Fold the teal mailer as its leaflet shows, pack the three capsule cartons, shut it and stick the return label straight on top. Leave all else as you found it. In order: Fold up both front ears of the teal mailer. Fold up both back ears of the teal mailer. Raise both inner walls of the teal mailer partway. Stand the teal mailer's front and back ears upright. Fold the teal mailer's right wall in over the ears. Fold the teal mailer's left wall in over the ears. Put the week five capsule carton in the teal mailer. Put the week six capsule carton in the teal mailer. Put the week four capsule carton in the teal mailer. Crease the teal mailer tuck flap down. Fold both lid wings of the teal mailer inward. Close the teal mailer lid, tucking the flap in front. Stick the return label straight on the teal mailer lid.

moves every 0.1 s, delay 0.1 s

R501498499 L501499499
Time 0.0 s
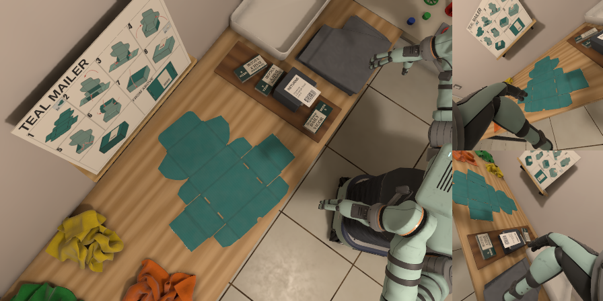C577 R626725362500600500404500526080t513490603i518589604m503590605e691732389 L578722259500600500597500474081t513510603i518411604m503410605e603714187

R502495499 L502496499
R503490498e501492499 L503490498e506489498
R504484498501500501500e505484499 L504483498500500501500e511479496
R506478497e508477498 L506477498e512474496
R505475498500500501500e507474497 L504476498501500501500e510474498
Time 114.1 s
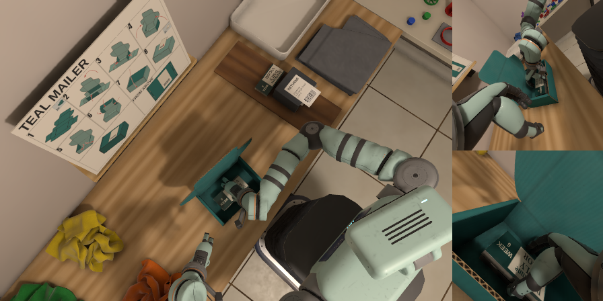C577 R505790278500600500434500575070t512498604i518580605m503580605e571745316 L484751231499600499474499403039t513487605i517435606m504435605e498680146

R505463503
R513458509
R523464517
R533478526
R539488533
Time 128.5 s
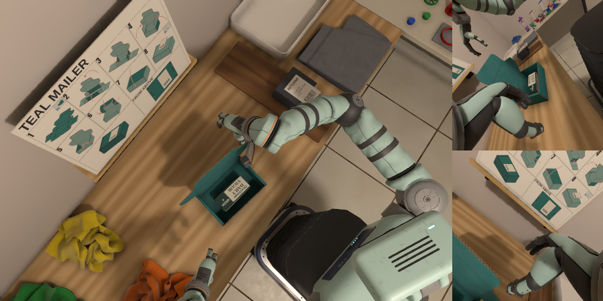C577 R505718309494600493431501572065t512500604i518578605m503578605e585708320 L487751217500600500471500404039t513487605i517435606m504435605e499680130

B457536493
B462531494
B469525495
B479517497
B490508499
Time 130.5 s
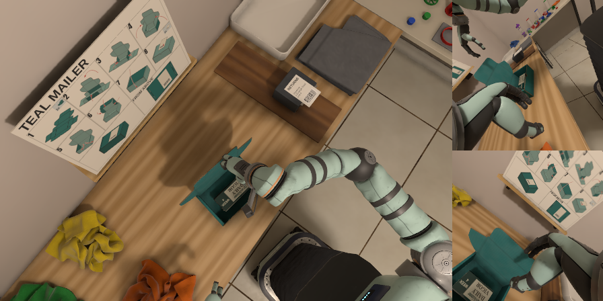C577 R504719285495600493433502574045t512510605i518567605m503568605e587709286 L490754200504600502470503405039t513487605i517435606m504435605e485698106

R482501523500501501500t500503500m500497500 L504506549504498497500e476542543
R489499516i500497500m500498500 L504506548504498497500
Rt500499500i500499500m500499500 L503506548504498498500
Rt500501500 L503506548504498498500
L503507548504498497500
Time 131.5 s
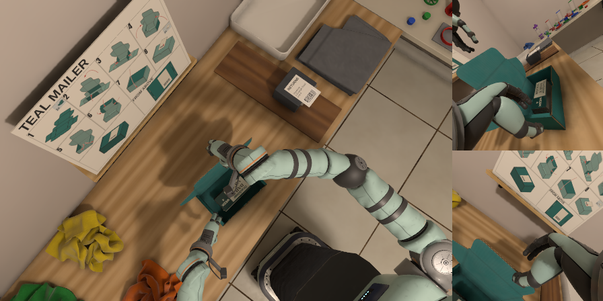C577 R495720295494600493434501575035t512515605i518563605m503563605e582708281 L492770249516598513478516404039t513487605i517435606m504435605e474736148

L501509499
hold
hold
R501507499t500501500i500499500m500499500 L502503500
R501515498t500505500i500495500m500495500 L502508499
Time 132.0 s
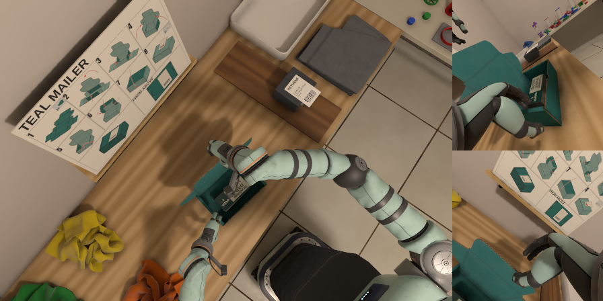C577 R496720295494600493434501575035t512515605i518563605m503563605e582708281 L492775249515598514478517404039t513487605i517435606m504435605e474738148

R501518499m500495500 L502508499
R501518499t500505500i500495500m500495500 L502505499
R501518498t500505500i500495500m500495500 L501504499
R500516498t500505500i500495500m500495500 L501505499m500499501
R500510499t500505500i500495500m500495500 L501506500
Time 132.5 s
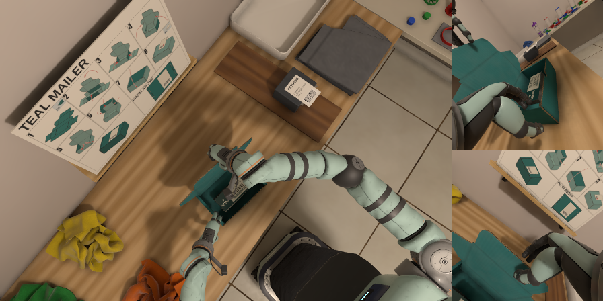C577 R495730294494600493434501575023t513521605i518557605m503557605e583715283 L492778249515598514478518404040t513487605i517435606m504435604e475740147

Rt500504500i500495500m500494500 L501505500m499500502
Rt500505500i500495500m500494500 L501505499
Rt500505500i500495500m500494500 Lm499499503
Rt500505500i500495500m500494500
R502499499501500501500t500505500i500495500m500494500
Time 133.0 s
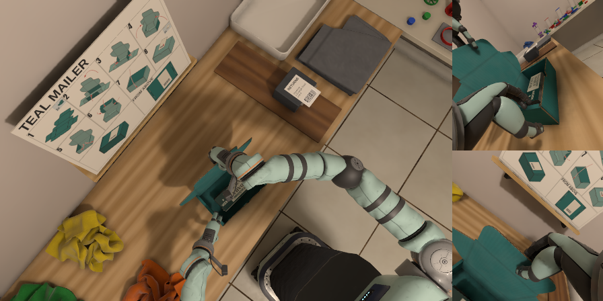C577 R495733294494600493434501575007t513529605i518549605m503548606e583716283 L492778249515598515478518404039t513487605i517435606m503435604e475740147

R506500495506500505500t500505500i500494500m500495500
R510501491511500510500t500505500m500498500 Lm500498503
R512502489513500512500t500505498i500497498m500498498
R512503489514500513500t501512495i499493496m500495497
R511504489514500513500t502518492i499489494m501493496
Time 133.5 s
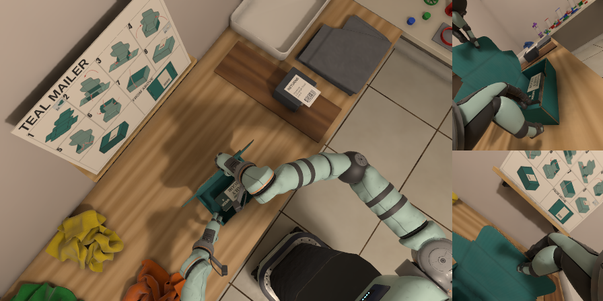C577 R498733291482598508435482573000t513532605i518544606m503544606e589722287 L492778249515598516478519404040t513487605i517435606m504435605e475740147

R511504490513500513500t502518492 Lm499499503
R510505491513500512500i499488495m501492496
R508507492514500512500 Lm499498503
R507510493514500513500t501516493
R507512493513500513500i498487494m500491496
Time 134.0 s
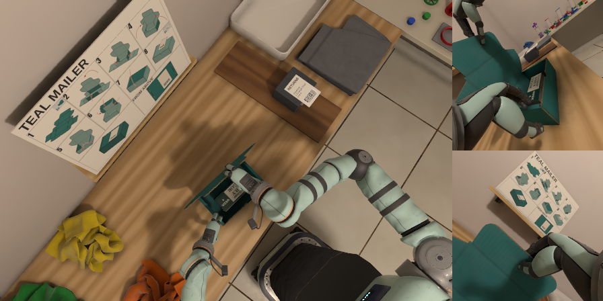C577 R502735286459585533443448564000t514535604i519545605m504545606e597732290 L493777249515598516478519404040t513487605i517435606m503435606e475740147

R506515494513500512500
R505518495513500512500e510515500
R504520497513500512500
R502522498514500512500 Lm500498501
R501523500514500511500
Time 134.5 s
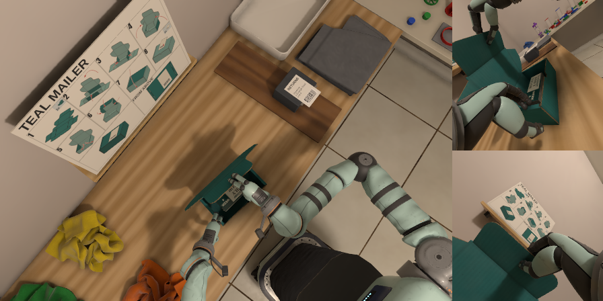C577 R506739281440560553460421546000t514537602i521547606m505546607e603741290 L493777248515598516478519404040t513487605i517435606m503434606e475740148

R500521501513500512500e504513496 Lm501499501
R500519501513500512500t501517493i496488495m499491496e501511495
R500519501513500512500e499512493 Lm500498502
R498520503513500512500e497513491
R497521505512500510500e496513491
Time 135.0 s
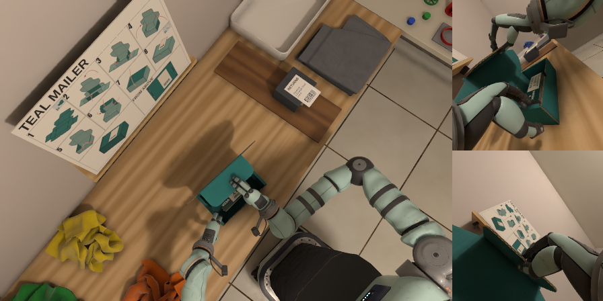C577 R507748281430528565481404522000t513534604i518546606m504548607e604748287 L492778249515598516478519404040t513487605i517435606m504434605e475740147

R498516505506500505500m501488494
hold
R499506504498500499500
hold
hold
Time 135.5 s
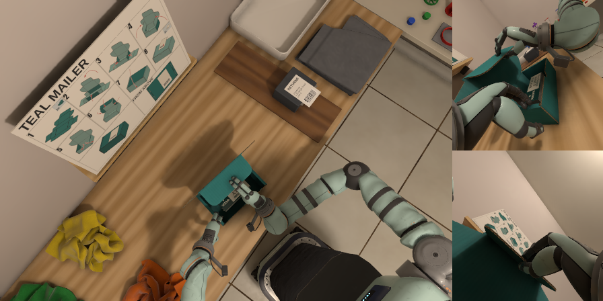C577 R506751281428511568493401508001t513535604i517548606m504551607e603752285 L492778248515598516478519404040t513487605i517435606m504434605e475740148

R501496501492500493500t501512495i500488496m500489496
R503488500487500488500t500504499i500496499m500496499
R503484501486500486500t500499500i500501500m500501500
R501483502486500486500t500499500i499502500m500503500e501485508 Lm499499503
R501483503486500486500t500498500i499502500m500504500e499484507
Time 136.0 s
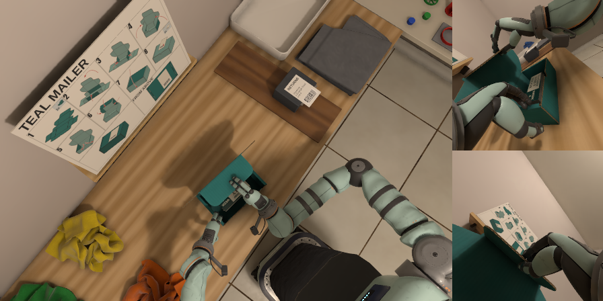C577 R507747281430530565480405522001t513535604i518549607m504550607e605749287 L492778249515598516478519404040t513487605i517435606m504434605e475740147

R501483503486500487500t500497500i499502500m500503500e498487505
R506482502486500488500t500494500i499506499m500505499e500490505
R513480500487500488500t500488500i500510498m500508498e503492505 Lm499498502
R520478498488500489500t500483501i500513499m500511499e505494505
R524479500488500489500t500485500m500510499e505495504 L501504499
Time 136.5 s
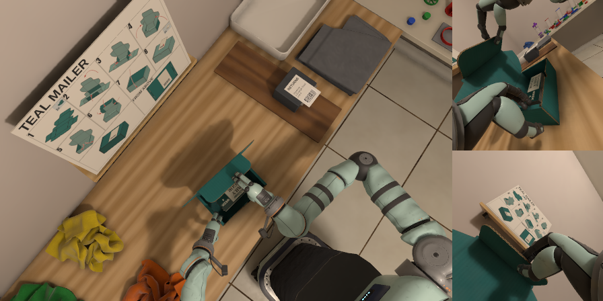C577 R510739281441562552459421546014t513529604i517556606m504556606e606743291 L493777249515598516478519404039t513487605i517435606m504435605e475740147

R522484507487501488500t500490500e506494505 L500492499498499499500
R518488514487501487500t500495500i501502500m500502500 L499479500498497498500m499498502
R517489516487500487500 L497472500500493496500m500500499
R518490516486500487500 L494474498502488493500m501501498
R518491517486500487500 L491479497502485492500
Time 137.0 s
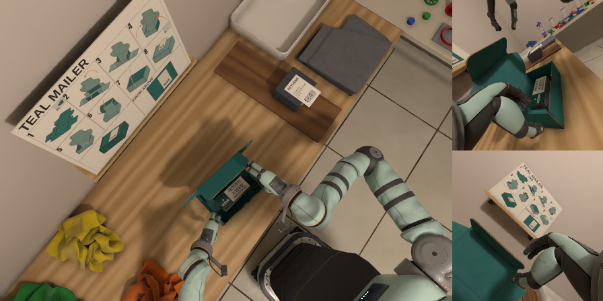C577 R521731286458584534444446563039t513513604i518565606m504566606e609739294 L491771249518597515484518403040t513487605i517435606m502433607e474736147

R517492518486500488500 L490485498502484491500
R517494520484502490500 L490489499502484491500
R517496522483503493500 L489489499502484492500
R515499523484504498500 L490489498503485492500
R514503523484506503500 L490489498503485491500
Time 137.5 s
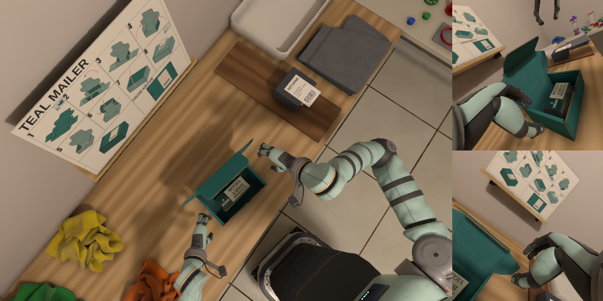C577 R531728295476597507437479575039t513513604i518566605m504566606e615731298 L486762249527593526517522404040t513487605i517435606m503434605e473732141

R511506522486508508500 L491489498502484491500
R508508520488508511500 L491489498502484492500
R506509519489509512500 L490489498502485492500
R505510517490509513500 L490489498502485491500
R505511516491509513500 L490489498503484491500
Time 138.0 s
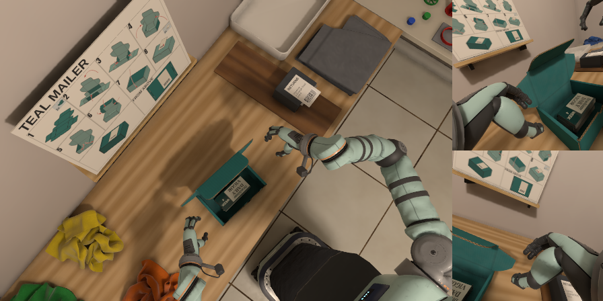C577 R536732307460591486451492587039t513513604i518566605m504566606e626738298 L480756248533586539548520415040t513487605i517435606m503434605e473730137

R504511516491509513500 L490488498503484492500
R501514514490509513500 L491488498502484492500
R496519512490509512500 L491489499502484491500
R486525505494507509500 L491489500502484491500
R479527498497504505500 L490490501502484491500
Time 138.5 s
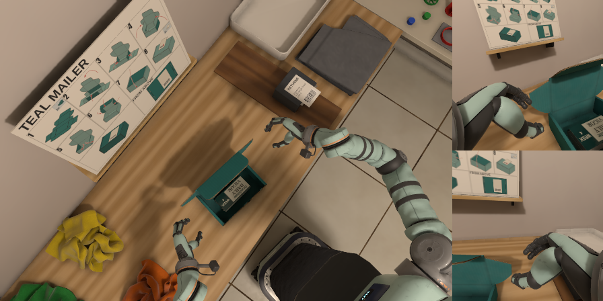C577 R536740315437575479468499595039t513513604i518566605m504566606e632751293 L474750248533579552575512435040t513487605i517435606m503434605e473730136

R485517496 L489490503503485492500
R495505497500500501500 L490492508503485492500
L492498520502488494500
L493503529501493497500
L496503520500497499500
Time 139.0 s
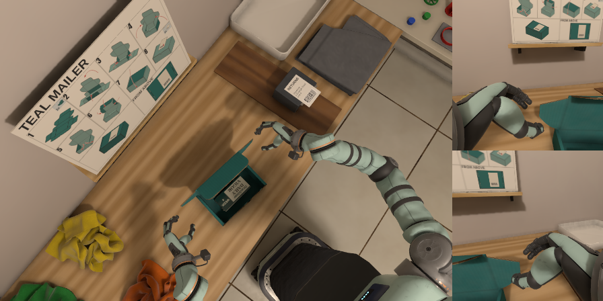C577 R529748315432571480471500596039t513513604i518566605m504566606e628757289 L467747255528571565591501459040t513487605i517435606m503434605e473733146

L500501507
hold
hold
hold
R501499500
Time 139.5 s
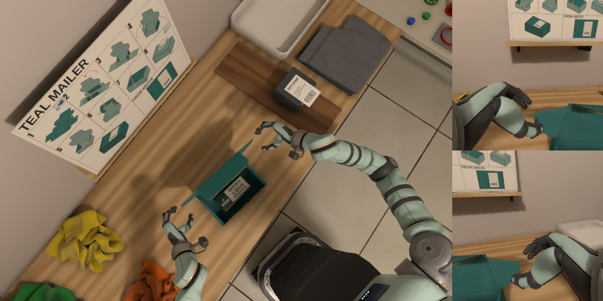C577 R529747315432571480471500596039t513513604i518566605m504566606e628757289 L467748259528571565592500460040t513487605i517435606m503434605e473733148

L500499499
hold
L500498499
hold
hold
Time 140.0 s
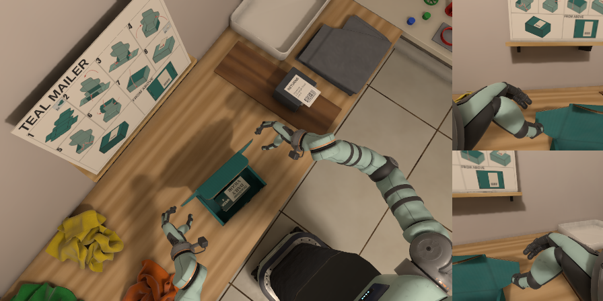C577 R529748315432571480471500596039t513513604i518566605m504566606e628757289 L466748259528571565592500460040t513487605i517435606m503434605e473733148

R495504499t500504500i500497500m500496500 L502504505t500497500i500503500m500503500
R489509498t500506500i500495500m500494500 L503509511t500495500i500505500m500505500
R487510498i500495500 L503510513t500495500i500505500m500505500
R487510498t500505500i500494500m500494500 L503510512t500495500i500506500m500505500
R488510498t500504500i500494500m500494500 L504510512t500496500i500506500m500505500
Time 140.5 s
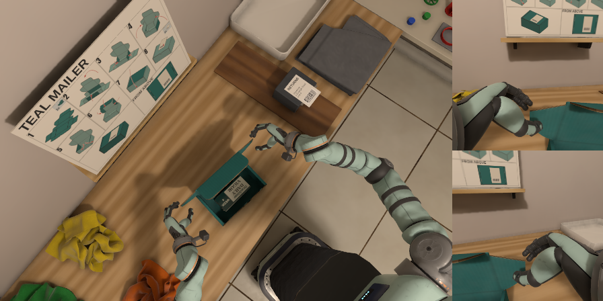C577 R524753315432571480471500596028t513519604i518560606m504559606e624759288 L467753264528571565592500460030t513482605i517440606m504440605e474737153

R489509498t500504500i500494500m500494500 L504509511t500496500i500506500m500505500
R494505498t500504500i500494500m500494500 L502505506t500496500i500506500m500505500
Rt500504500i500494500m500494500 Lt500495500i500506500m500505500
Rt500504500i500494500m500494500 Lt500495500i500506500m500505500
Rt500504500i500494500m500494499 L501498499t500495500i500506500m500505500
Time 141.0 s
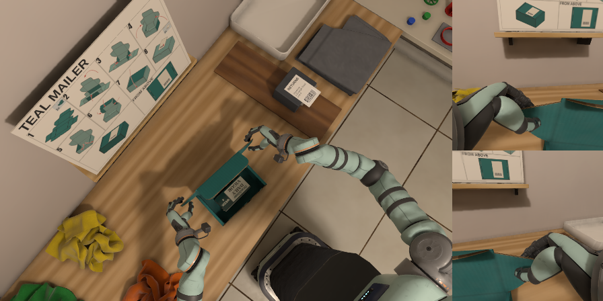C577 R520756314432571480471500596013t513524605i518551606m504550606e622760286 L468756268528571565592500460015t513476605i517449606m504447605e475739156

Rt500505500i500494500m500494499 Lt500495500i500506500m500505500
Rt500505500i500494500m500494500 Lt500495500i500507500m500505500
Rt500505500i500494500m500495500 Lt500495500m500506500
R502498499500501500500t500501499i500496499m500499499 L502498499500499500500t500495500i500504499m500506500
R504499494500506500500t500508497i499494497m500497497 L506499496500494500500t500498499i500503499m500501499
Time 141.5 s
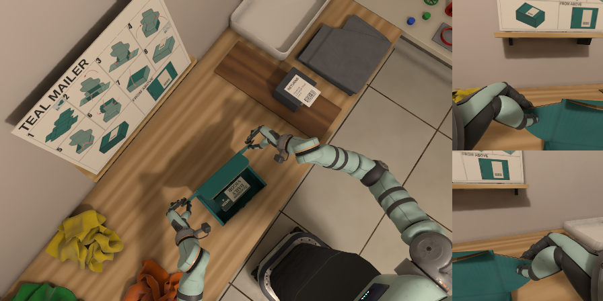C577 R521755314432571480471500596002t513528605i518543606m504545606e622760286 L468756268527571565592500461003t513470605i518457606m503453606e475739156

R507500489500511500500t501515495i499492496m500495497 L511499492500489499500t501491497i500506498m500503498
R507499487500512500500t503520492i499492495m500494496 L513499492500487500500t502485494i499510496m500505496
R505499485500513500500i499494496m500494497 L514499494500487500500t502481492i499512494m500508495
R503500484500513500500t504519493i499491496m500492497 L515500496500487500500
R501500484500513500500t504516494m501490496 L517500498500487500500t504483493i498512494m501509496
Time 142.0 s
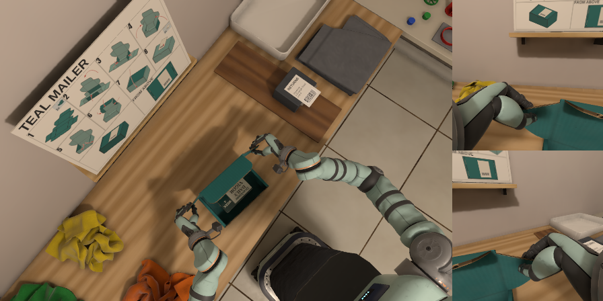C577 R523756309430571494492500600000t511533603i518541605m503546605e620765282 L473756264513571569598500481000t511467604i518459605m503453605e477742157

R499499483500513500500i498488495m501489495 L518500500500487500500
R496499483500513500500 L518499503500488500500t505486495i496514494
R494499483500511500500i494486493 L518499506501490500500
R493500484500508500500m500493496 L517499506501492500500t502484494i494516493m500504499e517519523
R495500489500505500500i497484492m500495498 L511500504500495500500
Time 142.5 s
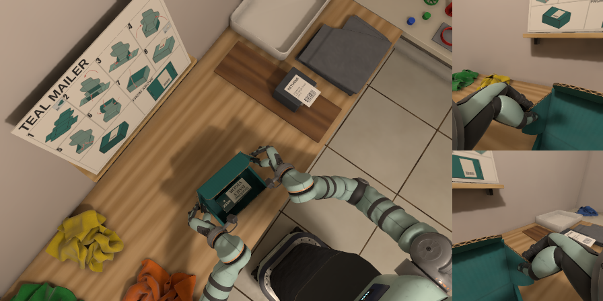C577 R523756302430571511515500599000t513532604i518544606m504542604e610770273 L480756264497570571600501503000t514467604i519456606m504458604e481748166

Ri498485493 Lt501482493m500501500
hold
hold
hold
R494500491499502501500t500516494m500499500 L509500505500497500500t500483493i496516493m500499500e511510513
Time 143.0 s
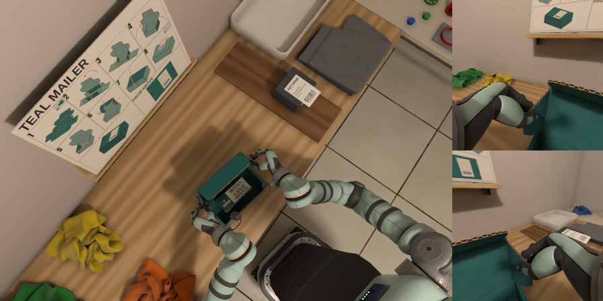C577 R522756301431571513518499598000t515531604i522544606m504540604e607771271 L481756265495570571600501507000t515468604i520456606m504458604e485752170

R491501485500505501500t499514495i495487494 L516501508500495500500t500485494i496515494m500498501e522520522
R489502484500504500500t498512496m500501500 L517503510499496499500t499488495i496515494m500501499e524520522
R487502484i494488496m500499499 L517503511i496514495m500501499e521515518
R489502488499498500500t496511496 L514502509t494488496i493514495e512508511
Rt495510497 L509500505501503500500t494489496e503501503
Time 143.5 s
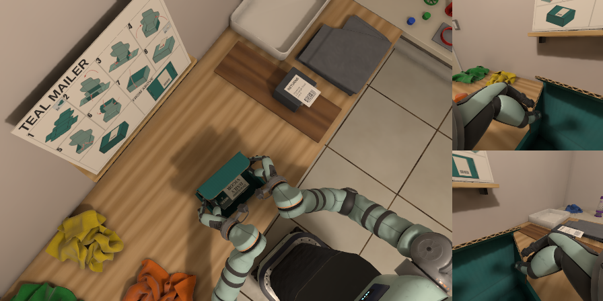C577 R518757295432571519527500596003t519531604i519552608m504543605e601772265 L487757268489571569599500516002t519469604i521451607m504458603e496762179

Ri498483495 Li496515495m500499500
R497500497t496510496i499485495
Rt496511496m500498499
Ri500486496
Lt497489497
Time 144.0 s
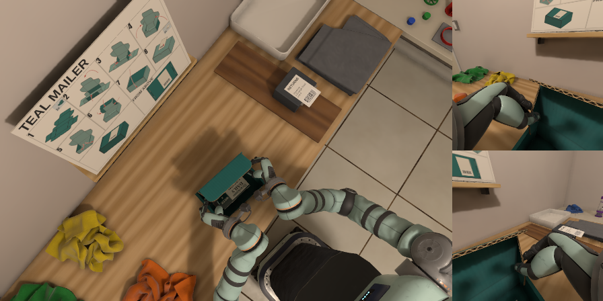C577 R518757295432571519526499596004t518529605i517551607m503542604e601772265 L487757268488570570599501515003t517470605i517451607m504458603e496762178

R499503495500498501500 L506503500m500500501
R502507491501498502500 L509507497502502501500e508512495
R504510488502497503500t495511496 L511510494503502502500e512518492
R505511487502497503500 L512512493503502501500e513518490
R505513488503498504500 L511514493503502502500e511517487
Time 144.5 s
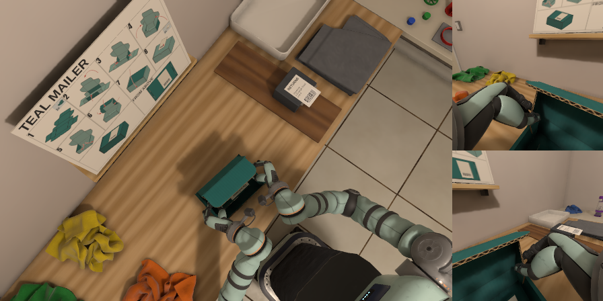C577 R521759293430568522527497596004t517529605i519551608m504541604e604774264 L490759265486568572599503516004t516471605i517451607m504457604e499766176

R506515490505498505500 L510516492505502505500t496488496i500513496e509516482
R507517491506497506500 L508517491507502506500e508516478
R507518492505497506500e525509500 L506517491506502505500e507514477
R508519494505497505500e524511494 L505518492506502505500e506512477
R508518497506497505500e525510495 L503518492506503506500e505510476
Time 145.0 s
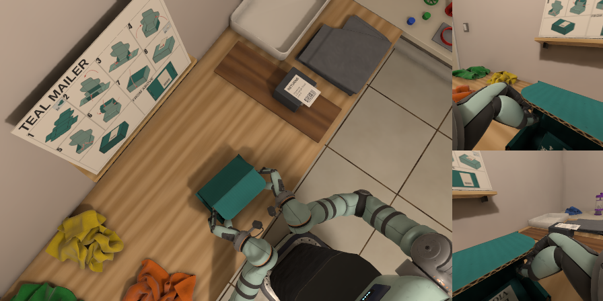C577 R526767289423557528527489596003t514529605i519550607m504540604e616779264 L493767260480558579598511516004t514471605i519452607m504458604e504776166

R507517498507497506500e524508495 L502518493506503506500e505509477
R505517497507497506500i498490497e521507494 L502517495506503506500e505508479
R503513498505497504500e515505496 L502513496504503505500t501488496e504505485
Rt501511496
R500502499
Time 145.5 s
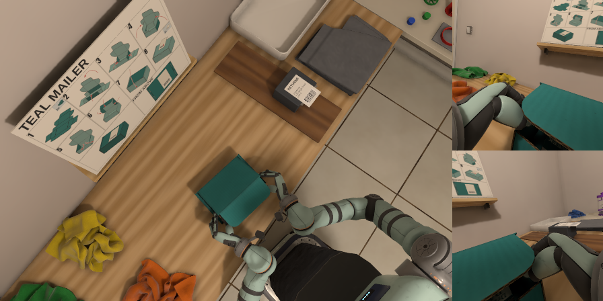C577 R529775288417546532525480595002t512529604i518548607m503541604e628784260 L493775257477547585597520515002t512470605i519453607m504458604e507781154

Rt502512496
Lt502488496
Rt502509498i499493498 Lt502491497i498509497
R499499499t500503499i500497499 Lt501496499i499503499
Rt500499500i500501500m500501500e498502495 Lt500501500i500499500e505503501
Ri500502500m500502500 Li501498501m500498500
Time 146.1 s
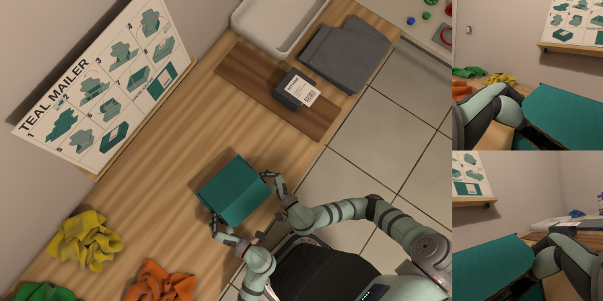C577 R529775288417546532525480595003t513529605i518548607m503541604e628784260 L493775257478547585597520514003t513471605i518453607m504458604e507781154

Rt500499499m500503500 Lt499501500i501497501m500497500
Rt500499499i500504500m500503500 Lt499501499i500497500m500496500
Rt499496500i500507500m500507501 Lt499505499i500495499m500494500
Rt499489500i500516498m500513501 Lt500509500i500488498m500489501
Rt499484500i500521496m500514501 L500499500t500514500i500482496m500486501
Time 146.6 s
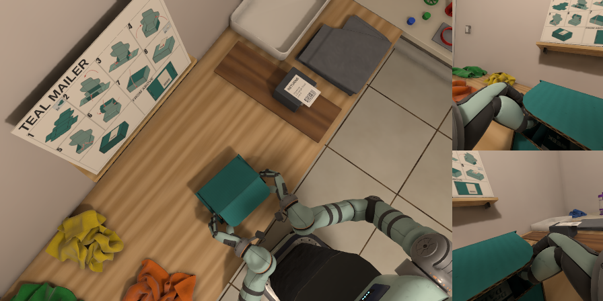C577 R528775288417547531525480595011t513525604i518551608m503547604e628785259 L493775257478547585597520514012t512475604i519448607m504452604e509782154

Rt500482500i499524493m500516501 Lt500516500i498478495m500485501
Rt500483500i500519497m500517501 Lt500518500i499483499m500484501
Rt500489500i500508501m500516500 Lt500512500i499491501m500485500
Rt500496500i500500503 Lt500505500i500498502
Rt500501500i500497502
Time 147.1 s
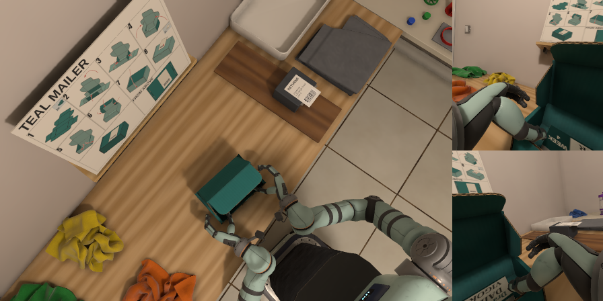C577 R528775288417547531524480595058t512503604i518577604m503571606e628785259 L493775257478547585597520514056t512496605i518424605m504429606e508781154

hold
hold
Re499502495 L501498500e506503501
R501498500 Le509505501
R502498499 L502498498
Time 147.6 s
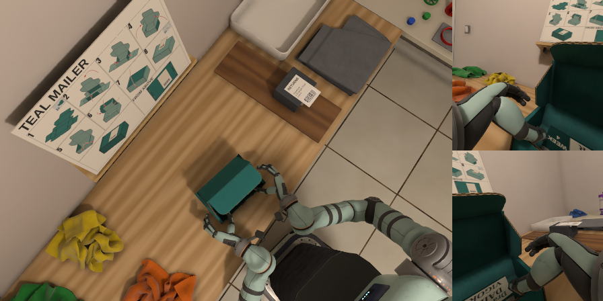C577 R528775288417547531524480595057t512504604i518575605m503574605e628785258 L493775257478547585597520514057t512495605i518425605m504426605e510782154

R506497494 L506496493e512507497
R511495489 L510495489
R514493489500499498500 L510494485499502501500
R516492492501497496500 L507493483498504502500
R519491499501494492500 L500492482496508504500
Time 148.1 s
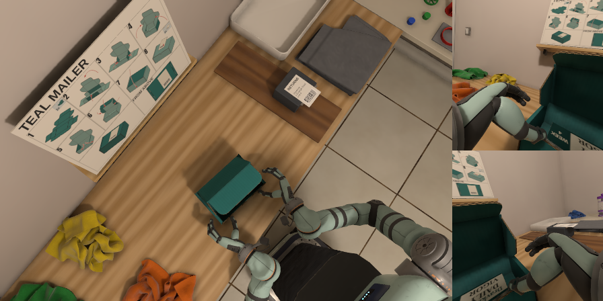C577 R533773284418549530523480595057t512504604i518575605m503574605e631787255 L497773252480548585597521511057t512495605i518425605m504426605e514785150

R522488506501491488500e518492518 L494491481494513507500
R520485507502490487500e515488523 L491491483494515507500
R516482507502490486500 L489492486493515507500
R511477506502489486500 L486494491493515507500e462463476
R506473505502489486500 L484496497493515507500e464459481
